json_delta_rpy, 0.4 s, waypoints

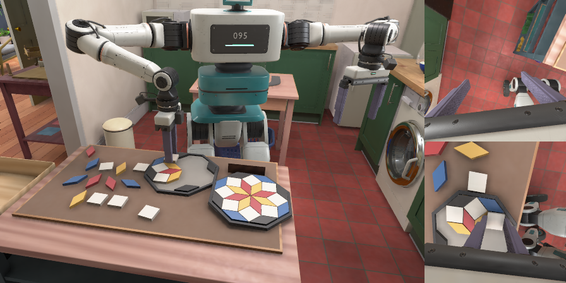R 336 -248 41, 0 0 -100, -97 26 0, 41. L 350 360 166, 0 0 -100, 20 -98 0, 128. Base. Camera 1180 -199 545, -88 9 -48, 10 100 1

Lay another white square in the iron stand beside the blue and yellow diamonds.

{"right": {"position": {"x": 0.0, "y": 0.0, "z": -5.0}, "grip": 0.28}, "left": {"position": {"x": 0.2, "y": -0.2, "z": 0.0}}, "base": {"forward": -0.2, "left": 0.0, "turn_left": 0.0}}
